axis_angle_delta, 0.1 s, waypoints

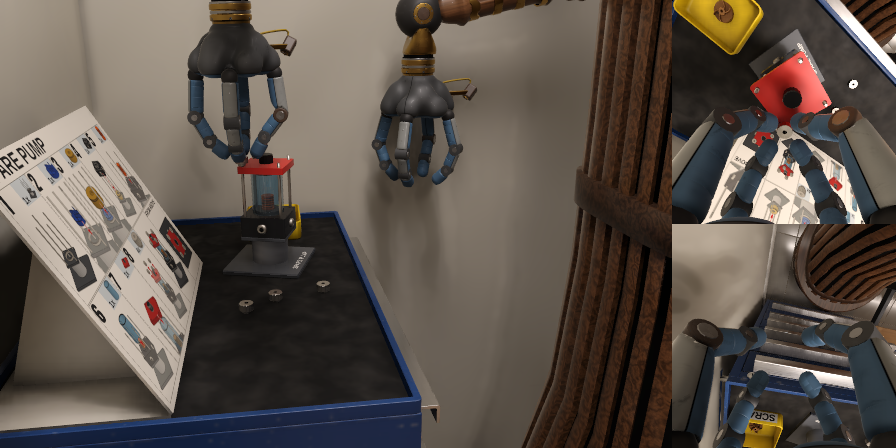R 200 -330 104, 0 0 -100, 54 84 0, 62, tips 0 -40 179, 41 0 179, -1 41 178, -40 0 179. L 517 -161 198, -1 0 -100, -99 11 1, 28, tips 0 24 179, 23 1 178, 0 -24 178, -24 0 179. Base. Camera 490 804 382, -11 -94 -31, -99 13 -2

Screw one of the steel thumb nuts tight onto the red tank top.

right position: 0.0 0.0 0.0; rotation: -0.99 0.02 0.11 0.1; gripper: 6.2; thumb: 0.0 0.0 0.0; index: 0.0 0.0 0.0; middle: 0.0 0.0 0.0; ring: 0.0 0.0 0.0
left position: 0.0 0.0 -0.2; rotation: 0.00 -0.01 1.00 49.8; gripper: 2.8; index: -0.1 0.0 0.0; middle: 0.0 0.1 0.0; ring: 0.0 0.0 0.0
base: 0.0 0.0 0.0
